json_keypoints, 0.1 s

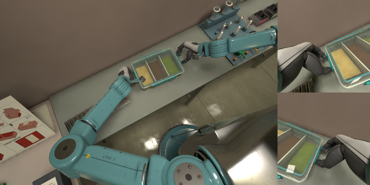R 518 -44 48, -1 37 -93, 100 -7 -4, 36, tips 15 22 124, 21 72 125, 4 73 125. L 507 235 48, 1 -38 -93, -99 -12 4, 35, tips 15 -22 125, 21 -72 125, 4 -72 125. Base. Camera 164 293 786, 33 -7 -94, -36 -93 -5
{"right": {"points": [518.9, -89.0, 158.9, 490.0, -42.6, 48.5, 545.6, -46.3, 46.5], "thumb": [15.2, 21.5, 124.1], "index": [21.0, 71.8, 125.2], "middle": [4.1, 72.7, 125.1]}, "left": {"points": [506.0, 279.9, 159.4, 480.0, 231.1, 49.4, 535.0, 238.0, 47.3], "thumb": [15.2, -21.5, 124.5], "index": [21.2, -72.0, 125.4], "middle": [4.0, -71.9, 125.4]}, "base": [0.0, 0.0, 0.000]}

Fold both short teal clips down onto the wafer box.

{"right": {"points": [518.6, -83.9, 157.9, 489.9, -37.6, 47.5, 545.1, -41.2, 45.5], "thumb": [15.2, 22.2, 123.8], "index": [21.1, 72.0, 125.2], "middle": [4.1, 73.1, 125.1]}, "left": {"points": [506.5, 273.8, 158.4, 480.4, 225.0, 48.4, 535.6, 231.9, 46.3], "thumb": [15.4, -21.5, 124.5], "index": [21.2, -72.2, 125.5], "middle": [4.0, -72.1, 125.5]}}
